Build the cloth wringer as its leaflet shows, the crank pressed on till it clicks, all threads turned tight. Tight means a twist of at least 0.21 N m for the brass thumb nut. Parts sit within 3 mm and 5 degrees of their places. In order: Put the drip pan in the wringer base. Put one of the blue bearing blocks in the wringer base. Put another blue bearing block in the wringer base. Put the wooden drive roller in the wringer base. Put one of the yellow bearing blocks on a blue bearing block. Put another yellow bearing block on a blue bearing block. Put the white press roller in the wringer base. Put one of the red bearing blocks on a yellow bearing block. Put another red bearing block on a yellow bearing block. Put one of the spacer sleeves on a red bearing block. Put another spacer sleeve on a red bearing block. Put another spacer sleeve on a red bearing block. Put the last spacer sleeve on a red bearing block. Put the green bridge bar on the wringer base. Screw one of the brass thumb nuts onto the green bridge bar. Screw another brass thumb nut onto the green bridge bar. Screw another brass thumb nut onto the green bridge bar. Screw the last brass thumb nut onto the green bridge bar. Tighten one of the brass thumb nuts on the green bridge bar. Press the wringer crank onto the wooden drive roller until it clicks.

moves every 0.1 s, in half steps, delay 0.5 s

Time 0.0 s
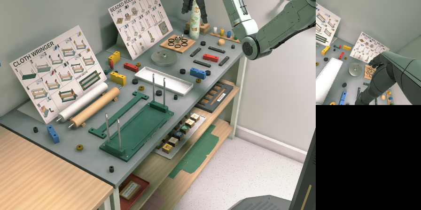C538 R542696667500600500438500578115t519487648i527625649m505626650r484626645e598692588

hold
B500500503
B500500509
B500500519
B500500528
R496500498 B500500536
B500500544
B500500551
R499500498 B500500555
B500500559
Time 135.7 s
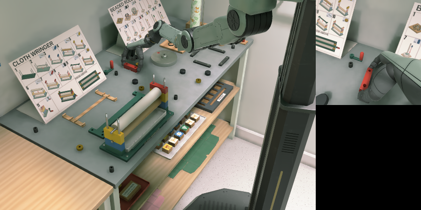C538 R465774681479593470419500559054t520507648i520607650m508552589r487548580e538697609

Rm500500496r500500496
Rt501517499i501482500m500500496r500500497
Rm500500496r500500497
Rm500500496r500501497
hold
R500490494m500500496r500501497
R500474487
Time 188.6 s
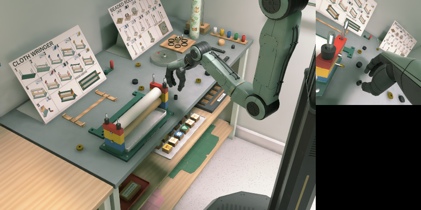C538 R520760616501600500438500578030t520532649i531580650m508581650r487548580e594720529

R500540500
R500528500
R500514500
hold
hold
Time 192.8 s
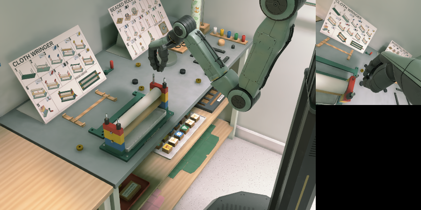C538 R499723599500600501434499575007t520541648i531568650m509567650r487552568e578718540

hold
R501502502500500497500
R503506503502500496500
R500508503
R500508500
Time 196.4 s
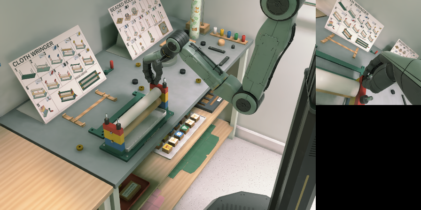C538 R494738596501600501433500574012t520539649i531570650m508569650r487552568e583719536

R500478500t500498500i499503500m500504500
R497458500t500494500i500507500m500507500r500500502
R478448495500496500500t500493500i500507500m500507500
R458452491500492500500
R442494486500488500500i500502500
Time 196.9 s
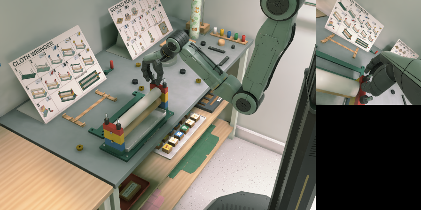C538 R494738596501600501433500574031t520531649i531581650m508581650r487549577e583719536

R429540484498486501500
R428562482498486501500
R432566484498486501500
R432568484498486501500
R430568485500488503500
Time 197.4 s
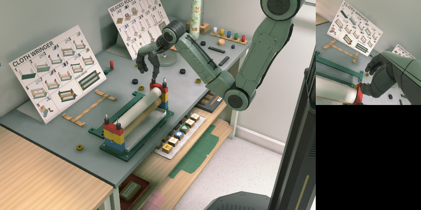C538 R488727595501600502430499571045t519524649i531588650m508588650r487549580e575717540

R435568484500488503500
R440570485500488503500
R457562489500492503500
R478550495500496503500
R493528498
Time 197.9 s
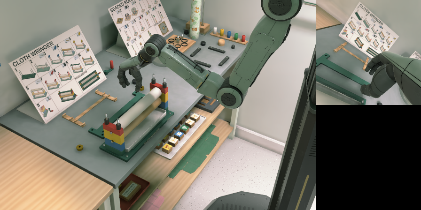C538 R468744590502600500421501561046t519524649i531589650m508588650r487549580e568716541

hold
hold
R500522500
R499544498501500502500
R500552497
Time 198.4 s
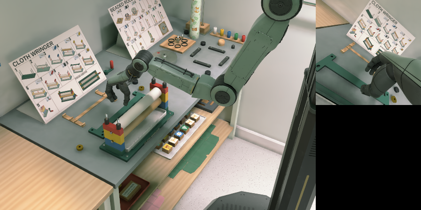C538 R457760587501600500417501555046t519524649i531589650m508588650r487549580e562714542

R500548500
R500538500
R500528500
R500516500
hold
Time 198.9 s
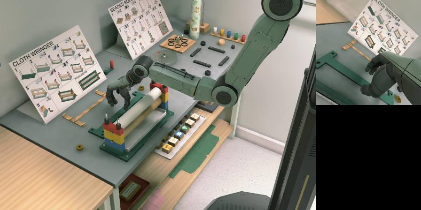C538 R456767587500600500416500555046t519524649i531589650m508588650r487549580e563714542

hold
Rt500502500i500498500m500498500
Rt500506500i500495500m500495500
Rm500495500
Rt500505500i500495500m500495500
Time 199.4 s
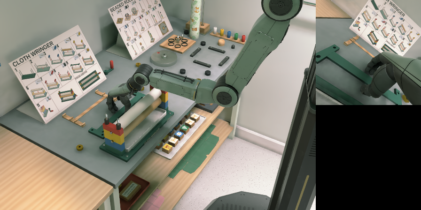C538 R456774587500600500417500555046t519524649i531589650m508588650r487549580e564714541

Rt500504500i500495500m500495500
Rt500504500i500495500m500495500
Rt500504500i500495500m500495500
Rt500505500i500495500m500495500
Rt500505500i500495500m500499500
Rt500504499i500498499m500498499
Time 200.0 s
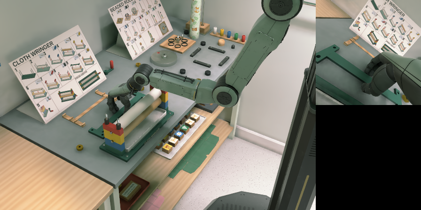C538 R456774587500600500417500555034t519529649i531583650m508582650r487549580e564714541

Rt501513496i499494498m499493497r500500497
Rt502522493i498489497m499489496r500500496
Rt502525492i498488496m499488495
Ri498487496m500487495r500500497
Rr500500497
Rr500500497
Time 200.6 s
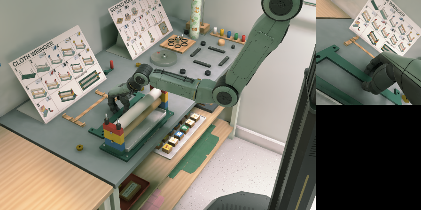C538 R456774587500600500417500555025t520533649i531577650m508578650r487549580e564714541

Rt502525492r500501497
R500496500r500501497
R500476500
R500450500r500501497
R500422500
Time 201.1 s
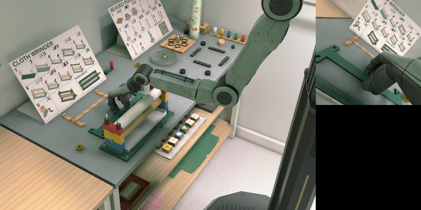C538 R456775587500600500417500555022t520535648i531576650m509576650r487549574e564714541

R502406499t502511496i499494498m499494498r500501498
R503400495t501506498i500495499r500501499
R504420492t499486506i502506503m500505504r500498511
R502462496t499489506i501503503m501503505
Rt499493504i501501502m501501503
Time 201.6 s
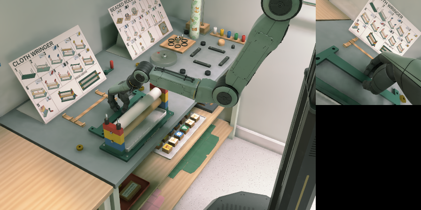C538 R456769587499600501417499555000t520549645i529568647m508568647r487550570e564714541

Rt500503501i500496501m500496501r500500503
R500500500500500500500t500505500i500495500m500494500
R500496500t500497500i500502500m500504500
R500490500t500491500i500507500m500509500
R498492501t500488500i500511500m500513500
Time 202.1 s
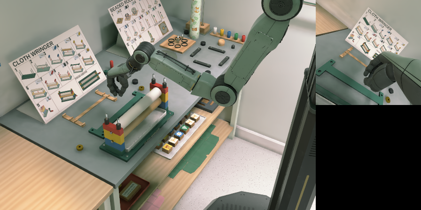C538 R457748586499600501417499555005t520545648i531570650m508568649r487548577e562714542

R497516503t500488500i500511500m500512500
R497540505t500489500i500511500m500511500
R498550504t500489500i500511500m500511500
R498546501500498500500t500492500i500508500m500508500
R500536500t500495500
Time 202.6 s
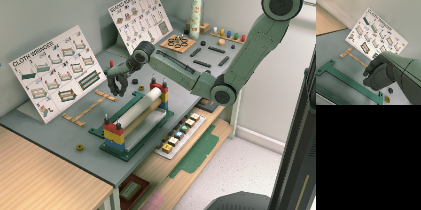C538 R457747586499600501417499555007t520543649i531570650m508569650r487548580e562714542

R501524502500500500500
hold
R500502500
hold
hold
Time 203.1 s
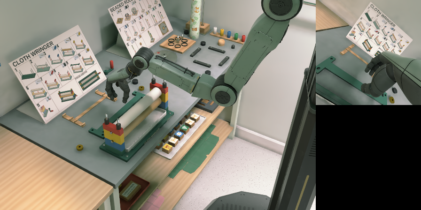C538 R456757587500600500416500554042t519526649i531587650m508587650r487548580e563714542

R500520500
R500542500
R500552500
R500550500
R500542500
R500530500
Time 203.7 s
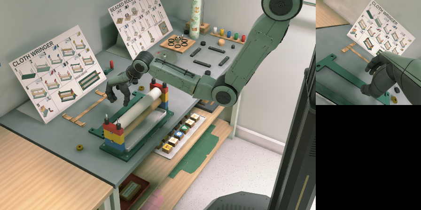C538 R456760587500600500416500555045t519524649i531588650m508589650r487548580e563714542

R500514500
hold
hold
Rt500503500i500497500m500498500
Rt500506500i500494500m500495500
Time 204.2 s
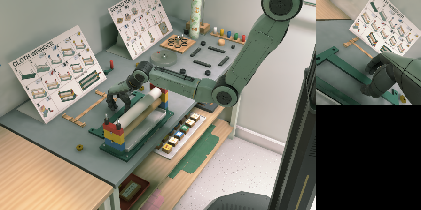C538 R456772587500600500416500554045t519524649i531588650m508589650r487549580e564714542

Rt500506500i500494500m500495500
Rt500505500i500494500m500495500
Rt500504500i500494500m500495500
Rt500504500i500494500m500495500
Rt500504500i500494500m500495500
Rt500504500i500499500m500495500
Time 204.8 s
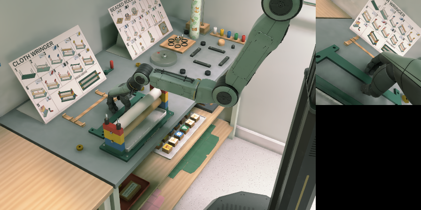C538 R456774587500600500416500554040t519527649i531585650m508586650r487548580e564714541

R500502500499500498500t500499500m500494500
Rt500509498i499493498m500496498r500500499
R502502499t501519494i498488496m499493496r500500496
Rt503527491i498485495m499490495
Ri498486496r500500496
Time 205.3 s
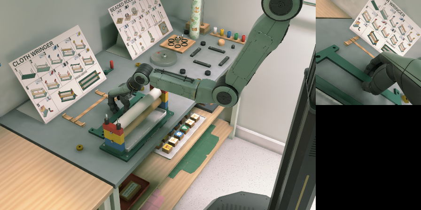C538 R456774587500600500416500554026t520533649i531577651m508578650r487548580e564714541

Rm499489496r500500497
Rr500500497
Rr500500497
Rr500501497
R500496500
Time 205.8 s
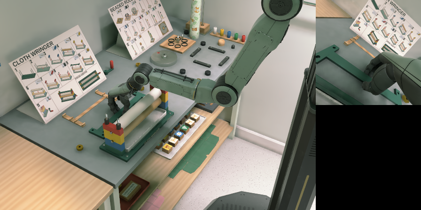C538 R457774587501600500416501555022t519534648i531576650m508576649r487549576e563714542

R500476500r500501497
R498450501
R497420500
R500400497t502525492i498485495r500502498
R503394495
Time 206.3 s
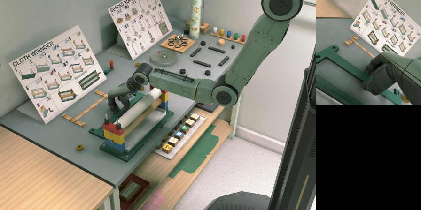C538 R457774587500600500416500554022t519535648i531576650m508576650r487549572e564714542

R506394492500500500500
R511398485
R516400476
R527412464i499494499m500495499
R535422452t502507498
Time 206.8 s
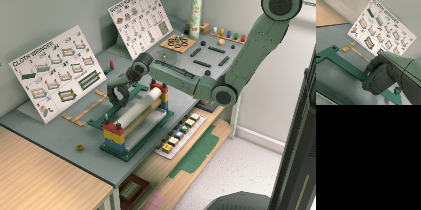C538 R457759587500600500416500555022t519535648i531576650m508576650r487550568e563714542

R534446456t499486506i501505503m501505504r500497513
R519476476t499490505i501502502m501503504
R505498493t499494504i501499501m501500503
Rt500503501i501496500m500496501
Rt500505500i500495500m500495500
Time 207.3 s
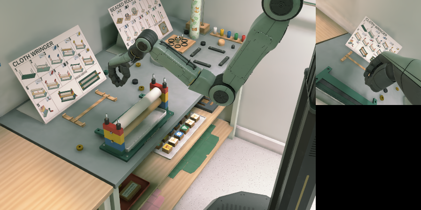C538 R461731581499600500416499555000t520554643i529565647m507565646r487552567e561713541

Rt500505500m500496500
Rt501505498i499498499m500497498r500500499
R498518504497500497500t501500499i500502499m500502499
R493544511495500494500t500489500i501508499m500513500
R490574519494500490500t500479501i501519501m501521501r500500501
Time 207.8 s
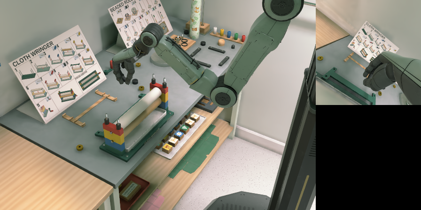C538 R465724576500600500416500555001t519545649i531565650m508566650r487549580e561714540

R488596523491500486500t500479501i500521501m500520501
R487606524489500483500i500515501
R487606524489502483500
R488592520491502486500
R490572516495500491500
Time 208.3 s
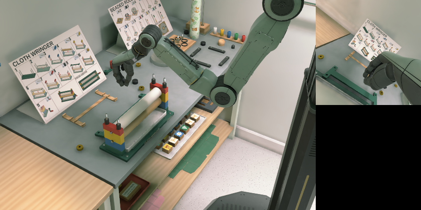C538 R465729576503600498416503555000t520547648i531565649m508567649r487549579e561714540

R495542509496500495500
R498516504
hold
hold
R503514497503500500500
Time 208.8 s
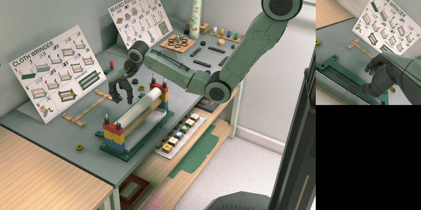C538 R462756582518598488419522554041t520526649i531586650m508587650r487549580e557711544

R507532496
R509538495
R507536496501500502500
R507530496
R505522496
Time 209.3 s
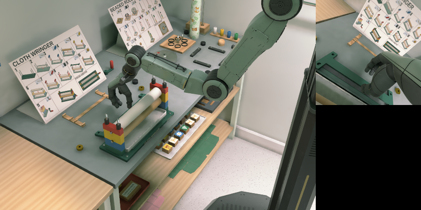C538 R461762584520597486419524553042t520526649i531586650m508587650r487549580e555710546

R502512499
hold
hold
Rt500504500i500497500m500497500
R502500499t500507500i500494500m500494500
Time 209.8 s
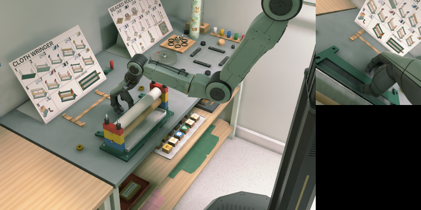C538 R463771583520597488419523554042t520526649i531586650m508587650r487549580e558712544

R502502499i500493500m500494500
Rt500505500i500493500m500494500
Rt500505500i500493500m500494500
Ri500498500m500494500
Rt500501499i499497499m500498499
Rt500511497i499493498m500495498r500500498
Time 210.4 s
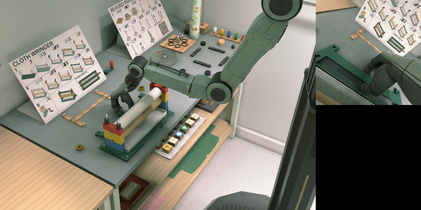C538 R463773582520597488419523554035t520529649i531583650m508584650r487549580e559712544

Rt502522493i498488496m499491495r500500496
R500500500t503529490i498485495m499487494
Rr500500496
Rr500500497
R498502501r500500497
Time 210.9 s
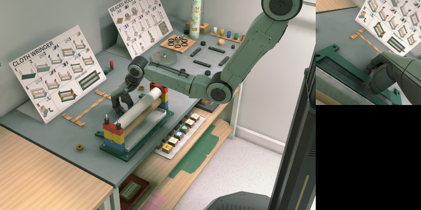C538 R463773582520597488419523554025t520533649i531577650m508577650r487549580e559712544

Ri498485495r500500497
hold
R502502499r500501497
hold
Rt502527491r500501497
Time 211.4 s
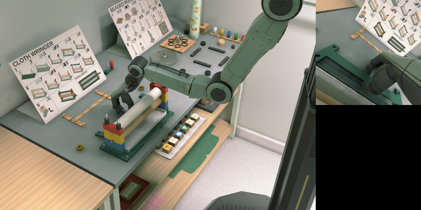C538 R463773582520597488419523554022t520535648i531576650m508576649r487549574e558712544

hold
Rr500501498
hold
hold
R500476500
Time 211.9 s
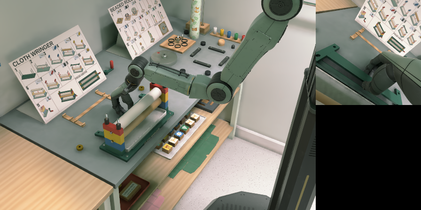C538 R463773582520597488419523554022t520535648i531576650m508576649r487550570e559712544

R500448500
R497414500503500503500
R500394497503500503500
R504386492503500503500
R505388488503500503500
R510392481503500503500
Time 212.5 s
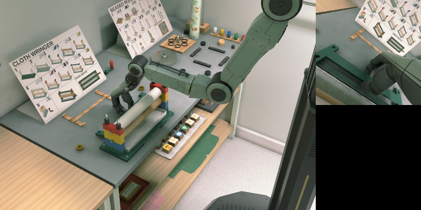C538 R464770582520597488419523554022t519535648i531575650m508576650r487551568e559712544

R517394470502500506500
R526402457505500509500
R536416441506498510500
R545436426507498512500
R551462421509500514500
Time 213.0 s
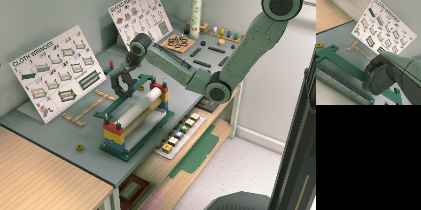C538 R465742580516598491418519555022t519535648i531575650m508576650r487551568e557712544

R538500439507500512500
R521530466506500508500
R508526488504500505500t504527491r500501500
R500508497
hold
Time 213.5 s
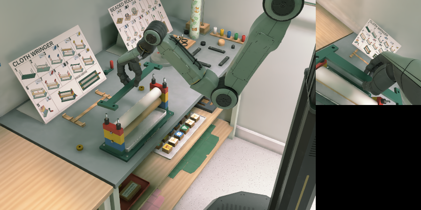C538 R474720565505600497417506555022t519535648i531575650m508576650r487551568e562714538

hold
R502498499
R503500500497502500500
R503502500
R501504502498502501500
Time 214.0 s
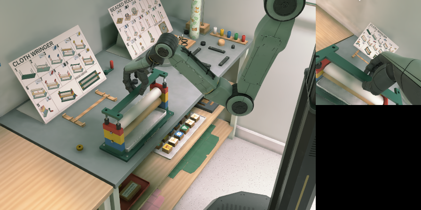C538 R478724559500600502417499555022t520535648i531575650m508576650r487552568e574718532

R501506502
R502508499
R502508499
R500508500
R500506500
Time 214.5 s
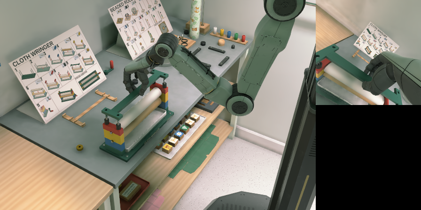C538 R478725559500600500417500556022t520535648i531575650m508576650r487552568e574718532

R500502500
hold
hold
R501510502
R501522502
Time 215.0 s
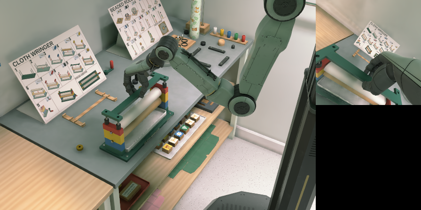C538 R478728559499600500417499556022t520535648i531575650m508576650r487552568e576718532

R502522499
R502516499
R500508500
hold
R500498500
